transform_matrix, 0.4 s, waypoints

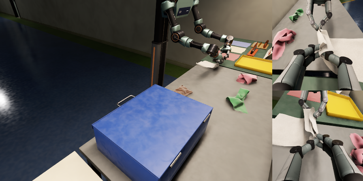R 570 -46 911, 15 77 -63, 97 2 26, 0, tips 0 -6 145, 12 5 148, -12 3 146. L 566 60 909, 17 -82 -54, -97 -2 -26, 0, tips 0 15 142, 12 3 144, -12 5 144. Base. Camera 920 -1547 1458, -57 63 -54, 74 67 0
right matrix: -0.208 0.967 0.150 0.570 0.642 0.019 0.766 -0.046 0.738 0.255 -0.625 0.911; gripper: 0.000; thumb: 0.000 -0.006 0.145; index: 0.012 0.005 0.148; middle: -0.012 0.003 0.146
left matrix: -0.200 -0.966 0.165 0.566 -0.566 -0.024 -0.824 0.060 0.800 -0.258 -0.542 0.909; gripper: 0.000; thumb: 0.000 0.015 0.142; index: 0.012 0.003 0.144; middle: -0.012 0.005 0.144
base: 0.000 0.000 0.000

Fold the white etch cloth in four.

right matrix: -0.226 0.961 0.157 0.513 0.641 0.025 0.768 -0.050 0.734 0.274 -0.621 0.974; thumb: 0.000 0.022 0.128; index: 0.012 -0.021 0.133; middle: -0.012 -0.017 0.134
left matrix: -0.216 -0.961 0.173 0.506 -0.563 -0.022 -0.826 0.055 0.798 -0.276 -0.536 0.968; thumb: 0.000 -0.007 0.131; index: 0.012 0.022 0.133; middle: -0.012 0.021 0.133
